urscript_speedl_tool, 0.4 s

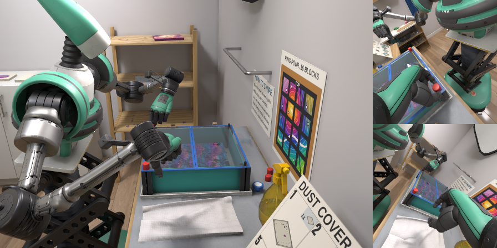R -73 419 712, 4 95 31, 13 -32 94, 17, tips 14 25 124, 15 69 125, 6 43 74, -10 40 66, -21 39 60. L -143 485 1148, -26 96 7, 23 -1 97, 10, tips 15 -30 124, 16 -65 125, 6 -45 62, -10 -42 56, -22 -42 51. Base. Camera 613, -1 39 92, 100 2 0

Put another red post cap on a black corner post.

speedl(in_tool([0.000, 0.000, 0.000, 0.00, 0.00, 0.00]), a=5) # right
rq_move(212) # right
set_thumb([0.000, 0.000, 0.000]) # right
set_index([0.000, 0.000, 0.000]) # right
set_middle([0.000, 0.000, 0.000]) # right
set_ring([0.000, 0.000, 0.000]) # right
set_little([0.000, 0.000, 0.000]) # right
speedl(in_tool([0.000, 0.000, 0.000, 0.00, 0.00, 0.00]), a=5) # left
rq_move(219) # left
set_thumb([0.000, 0.004, 0.000]) # left
set_index([0.000, -0.004, 0.000]) # left
set_middle([0.000, 0.000, 0.000]) # left
set_ring([0.000, 0.000, 0.000]) # left
set_little([0.000, 0.000, 0.000]) # left
set_base([0.000, 0.000, 0.000])
